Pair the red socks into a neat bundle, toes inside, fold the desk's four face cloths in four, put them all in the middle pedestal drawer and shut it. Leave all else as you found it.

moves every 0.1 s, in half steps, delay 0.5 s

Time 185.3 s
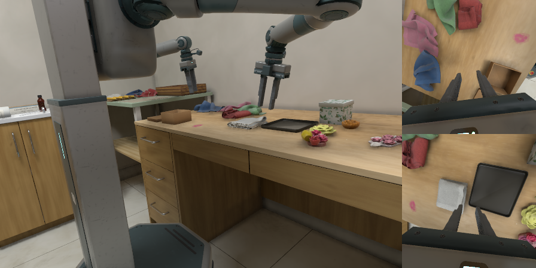C513 R562534496487598518570522432040e578459400 L486520602510599509465512407047e398460620

R524460515504462485504
R524460517507460485500
R524464517506460487500
R518472512506470489500
hold
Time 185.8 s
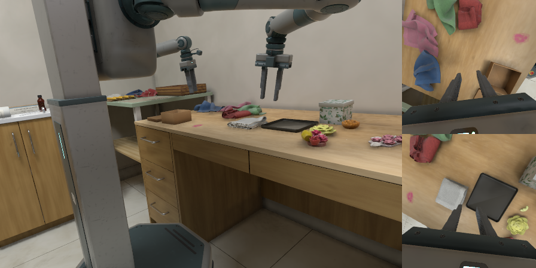C513 R567526498492598517585516450044e579455402 L486520602510599509465512407047e398460620

hold
R498498499
hold
hold
L500498526500516500500
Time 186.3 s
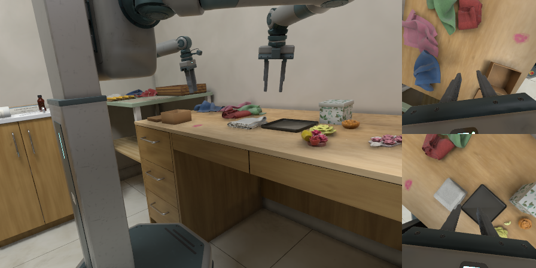C513 R571520501496598519596509472048e580452403 L486520602510599509465512407047e398460620

L501500550500534503500
L501502568499544504500
L500504572499548504500
L500506570500546503500
L501508568502544504500
L501510565502542504500
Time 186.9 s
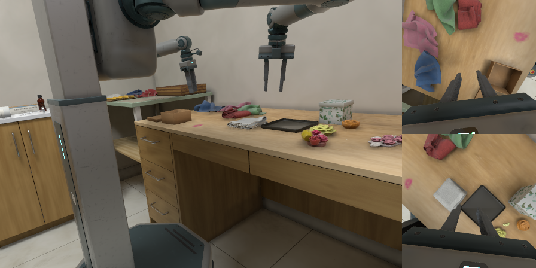C513 R571520501496598519596509473048e580452403 L486520606510599508458512410047e397460620

L500512562502542504500
L500514560500540503500
L501516558500538503500
L501518555502536504500
L501520552502534504500
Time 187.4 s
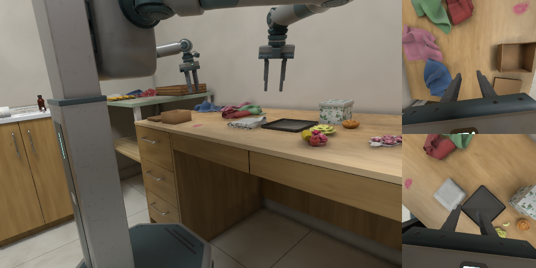C513 R571519501496598519596509473048e579452403 L487521621509600504430509429047e396459620

L499520551502532504500
L499522548500528503500e518500500
L500524547502526501500
L501524542502524501500
L501526540502522501500
